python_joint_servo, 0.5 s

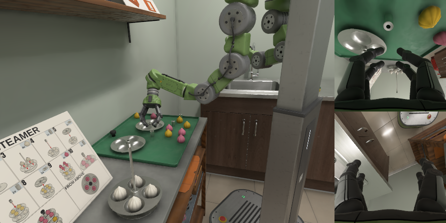R joints 24 -33 93 58 105 165 -9, 410 -342 212, 0 0 -100, 0 100 0, 126, tips 18 -74 147, 18 74 147, -18 74 147, -18 -74 147. L joints 12 0 31 74 76 157 123, 413 404 93, -34 47 -82, -82 -58 0, 27, tips 18 22 147, 18 -22 146, -18 -22 147, -18 22 146. Torso joints 758. Base. Camera -345 974 490, 70 -63 -33, -69 -73 -5
right.servo_j([0.415, -0.572, 1.622, 1.015, 1.829, 2.879, -0.156])
right.gripper.move(0.126)
right.move_thumb(0.018, -0.074, 0.147)
right.move_index(0.018, 0.074, 0.147)
right.move_middle(-0.018, 0.074, 0.147)
right.move_ring(-0.018, -0.074, 0.147)
left.servo_j([0.212, 0.008, 0.548, 1.286, 1.333, 2.734, 2.138])
left.gripper.move(0.027)
left.move_thumb(0.018, 0.022, 0.147)
left.move_index(0.018, -0.022, 0.146)
left.move_middle(-0.018, -0.022, 0.147)
left.move_ring(-0.018, 0.022, 0.146)
torso.move(0.758)
base.move(0.000, 0.000, 0.000)

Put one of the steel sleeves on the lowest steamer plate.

right.servo_j([0.416, -0.570, 1.608, 1.026, 1.834, 2.874, -0.153])
left.servo_j([0.141, 0.083, 0.475, 1.208, 1.393, 2.665, 2.282])
left.move_middle(-0.018, -0.021, 0.147)
torso.move(0.761)
